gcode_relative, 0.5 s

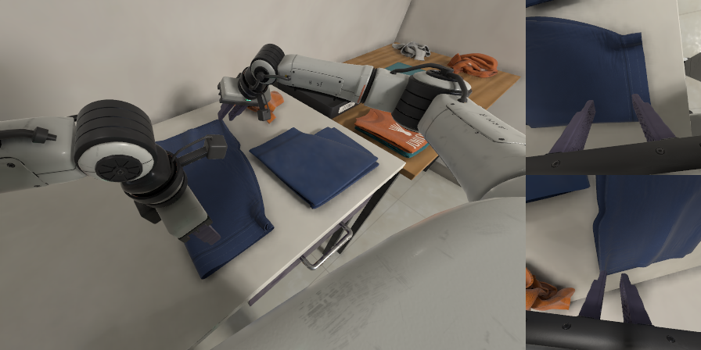R 704 -214 908, 62 22 -75, 6 94 33, 24. L 379 -32 899, 14 -16 -98, -98 -16 -11, 66. Base. Head -29 49. Camera 139 -38 1282, 58 -32 -75, -48 -88 0

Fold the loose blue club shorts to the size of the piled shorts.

T1 G91 G1 X-84.3 Y17.1 Z13.5 A5.2 B13.5 C-12.9 S42.0
T2 G91 G1 X-17.6 Y12.2 Z-4.3 A0.4 B-0.6 C-0.4 S54.6
